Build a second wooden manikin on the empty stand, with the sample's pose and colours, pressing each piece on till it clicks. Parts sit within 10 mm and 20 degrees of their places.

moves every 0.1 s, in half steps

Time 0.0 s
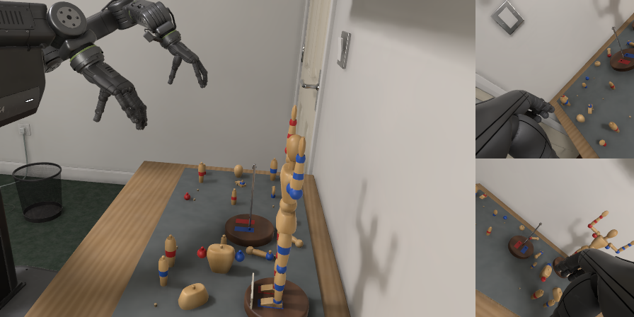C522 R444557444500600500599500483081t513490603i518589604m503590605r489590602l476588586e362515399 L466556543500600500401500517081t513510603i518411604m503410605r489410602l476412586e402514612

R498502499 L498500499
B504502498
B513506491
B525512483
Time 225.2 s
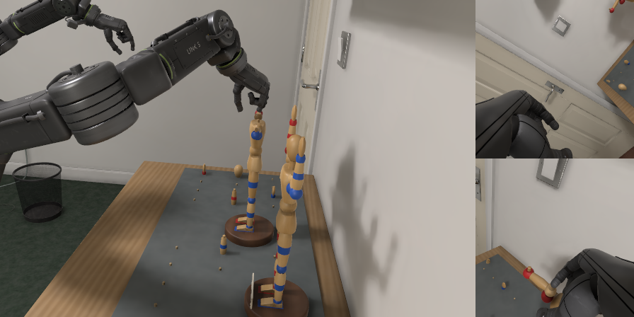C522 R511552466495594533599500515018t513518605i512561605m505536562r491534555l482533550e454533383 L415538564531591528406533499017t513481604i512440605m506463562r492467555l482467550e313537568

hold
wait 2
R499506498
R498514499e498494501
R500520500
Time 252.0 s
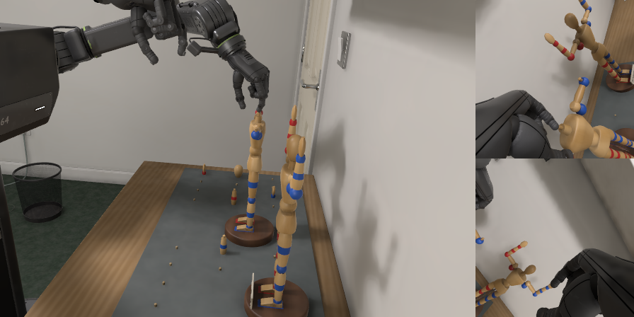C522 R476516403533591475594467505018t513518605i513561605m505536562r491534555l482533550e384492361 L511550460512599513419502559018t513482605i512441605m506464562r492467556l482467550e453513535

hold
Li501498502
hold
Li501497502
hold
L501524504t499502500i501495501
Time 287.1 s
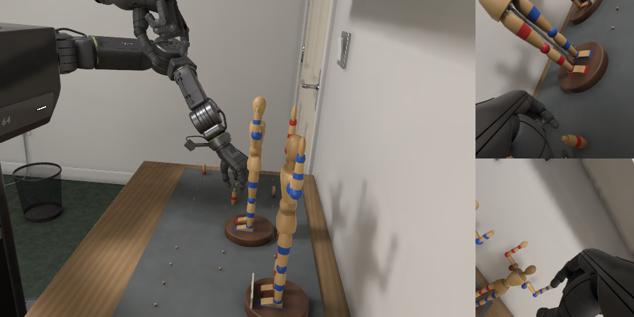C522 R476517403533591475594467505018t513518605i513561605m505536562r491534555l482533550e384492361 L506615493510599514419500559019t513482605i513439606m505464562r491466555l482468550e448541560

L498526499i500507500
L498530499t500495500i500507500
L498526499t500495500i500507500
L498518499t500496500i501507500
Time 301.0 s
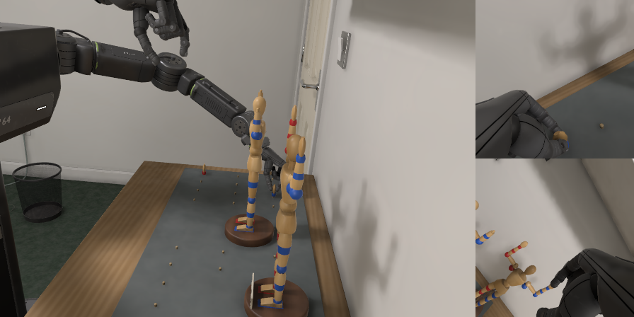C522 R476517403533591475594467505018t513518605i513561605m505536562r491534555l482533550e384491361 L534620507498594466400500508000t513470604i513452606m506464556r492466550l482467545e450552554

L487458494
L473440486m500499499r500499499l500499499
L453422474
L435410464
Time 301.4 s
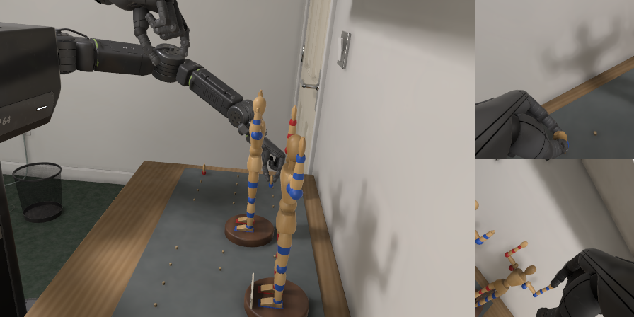C522 R476517403533591475594467505018t513518605i513561605m505536562r491534555l482533550e384491361 L530610504498594466400500507000t513470604i513452606m506463555r492465549l482465544e448546558

L424402455
L420398447
L417398440
L418398437499498502500e487452517
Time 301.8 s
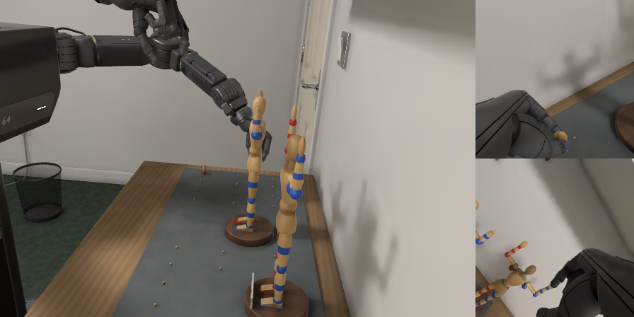C522 R476516403533591475594467505018t513518605i513561605m505536562r491534555l482533550e384491361 L520597497498594466400501507000t513470604i513452606m506463554r492465549l482465544e444538565

L422398431e491450508
L427396431e500446494
L432396426
L439394422
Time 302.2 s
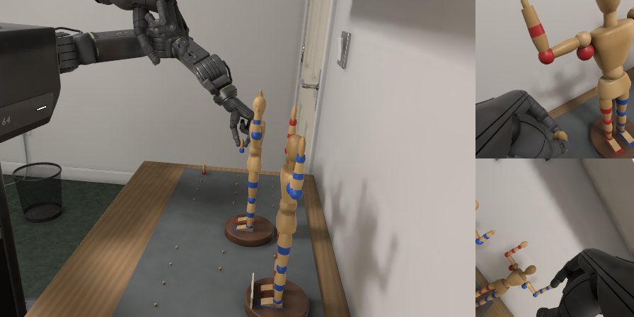C522 R476517403533591475594467505018t513518605i513561605m505536562r491534555l482533550e384492361 L507578485498594466400501506000t513470604i513452606m506463554r492465549l482465544e443530566

L447394418
L459392413
L470392410
L484392406500500500500
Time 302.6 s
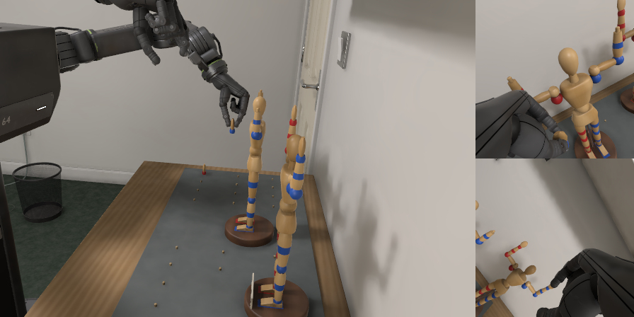C522 R476517403533591475594467505018t513518605i513561605m505536562r491534555l482533550e384492361 L502561472498594466400500506000t513470604i513452606m506463554r492465549l482465544e446522559

L497396403e526438412
L508400400
L520404397
L530410396
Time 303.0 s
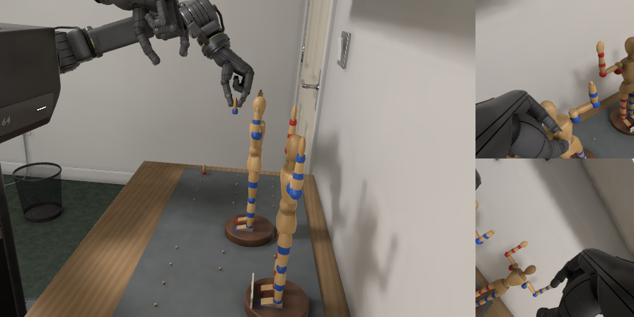C522 R476517403533591475594467505018t513518605i513561605m505536562r491534555l482533550e384492361 L503546456498594466400500506000t513470604i513452606m506463554r492465549l482465544e450513545

L541422395
L549436398
L549462412
L545486432499500498500
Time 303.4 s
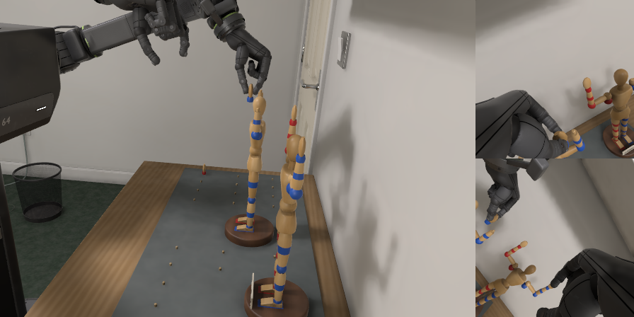C522 R476517403533591475594467505018t513518605i513561605m505536562r491534555l482533550e384492361 L511536440497594466400499506000t513470604i513452606m506463554r492465549l482465544e453510525

L529500458
L516504480
hold
hold
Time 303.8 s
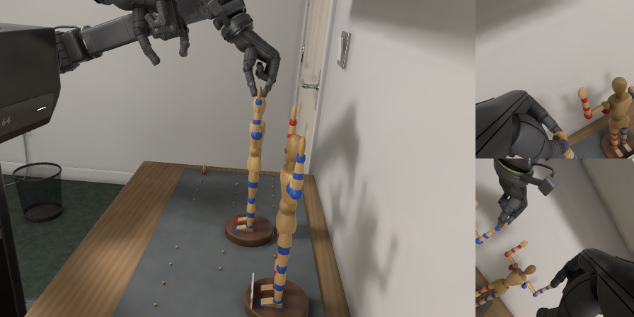C522 R476517403533591475594467505018t513518605i513561605m505536562r491534555l482533550e384492361 L514536436498594466400500506000t513470604i513452606m506463554r492465549l482465544e453510518

hold
hold
L498504501502502499500
L497508503
L497510503
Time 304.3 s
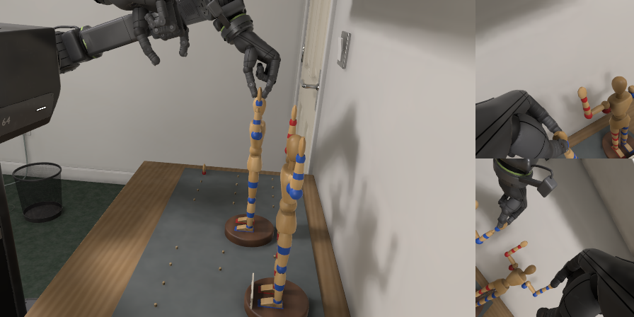C522 R476517403533591475594467505018t513518605i513561605m505536562r491534555l482533550e384492361 L514537436498594467400500507000t513470604i513452606m506463554r492465549l482465544e454511518

L497510503502502501500
L497510503
L497510503
L498512501e499498498
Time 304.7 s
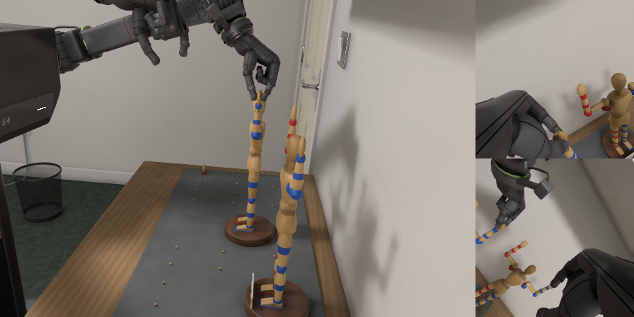C522 R476517403533591475594467505018t513518605i513561605m505536562r491534555l482533550e384492361 L514538436498595468400500508000t513470604i513452606m506463554r492465549l482465544e454511518

L498514501
hold
hold
hold
hold
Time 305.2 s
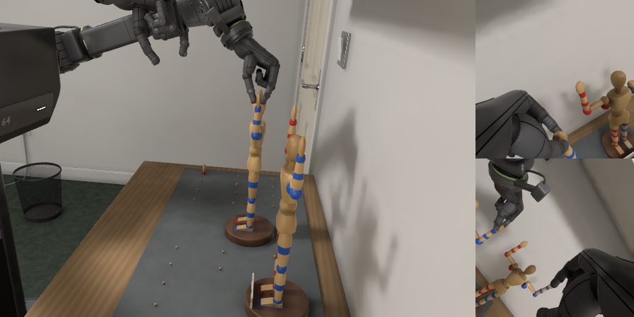C522 R476517403533591475594467505018t513518605i513561605m505536562r491534555l482533550e384492361 L514539436498595468400500508000t513470604i513452606m506463554r492465549l482465544e454511518

hold
L499504504
hold
hold
hold
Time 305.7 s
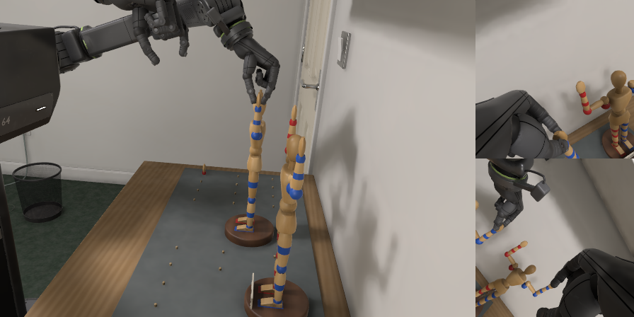C522 R476517403533591475594467505018t513518605i513561605m505536562r491534555l482533550e384492361 L514539436498595468400500508000t513470604i513452606m506463554r492465549l482465544e454511518

L497502503t501496499i501504499
L497500503t499500500i500501500
Lt500501500i500499500
L497500503t500502500i500498500
L497500503t500502500i500498500
